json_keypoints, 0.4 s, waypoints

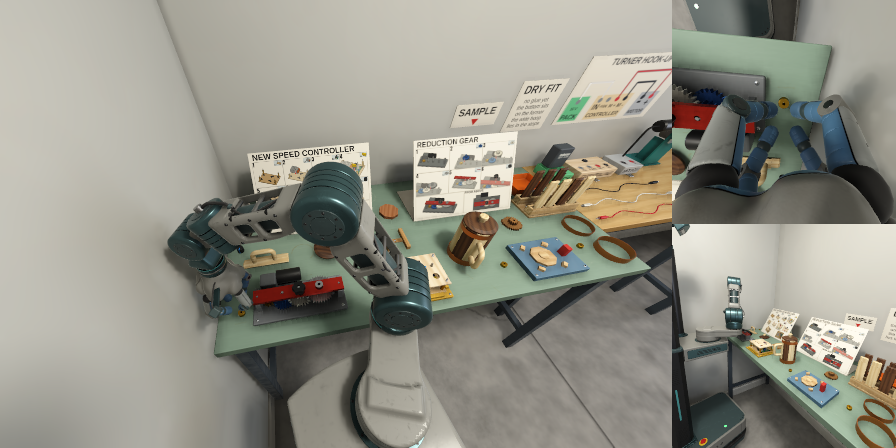R 411 269 75, 0 0 -100, 77 64 0, 31, tips 0 -25 157, 25 0 157, 0 25 157, -25 0 157. Base. Camera 15 133 695, 65 -26 -71, -37 -93 0
{"arm": {"points": [410.3, 269.1, 194.6, 391.0, 253.2, 74.5, 430.1, 285.6, 74.7], "thumb": [0.0, -24.7, 157.2], "index": [24.6, 0.0, 157.2], "middle": [0.0, 25.0, 157.4], "ring": [-24.6, 0.0, 157.1]}, "base": [0.0, 0.0, 0.000]}

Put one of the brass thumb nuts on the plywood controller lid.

{"arm": {"points": [410.1, 271.8, 156.0, 397.5, 261.2, 35.9, 423.2, 282.9, 36.0], "thumb": [0.0, -16.8, 154.0], "index": [13.2, 0.0, 152.6], "middle": [0.0, 12.5, 152.8], "ring": [-13.7, 0.0, 152.5]}, "base": [0.2, 0.0, 0.000]}
